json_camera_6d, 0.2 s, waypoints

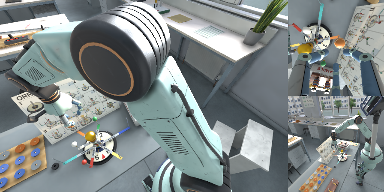R -322 94 545, 0 60 80, -35 -75 57, 44, tips 0 -30 147, 26 15 147, -26 15 147. Base. Camera 1540, 0 -63 -78
{"arm": {"position": [-0.322, 0.094, 0.545], "rotation": [-0.935, 0.283, -0.212, -0.353, -0.745, 0.566], "gripper": 0.044, "thumb": [0.000, -0.030, 0.147], "index": [0.026, 0.015, 0.147], "middle": [-0.026, 0.015, 0.147]}, "base": [0.000, 0.000, 0.000]}

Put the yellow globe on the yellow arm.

{"arm": {"position": [-0.271, 0.072, 0.550], "rotation": [-0.929, 0.299, -0.219, -0.370, -0.733, 0.571], "gripper": 0.043, "thumb": [0.000, -0.030, 0.147], "index": [0.026, 0.015, 0.147], "middle": [-0.025, 0.015, 0.146]}, "base": [0.000, 0.000, 0.000]}
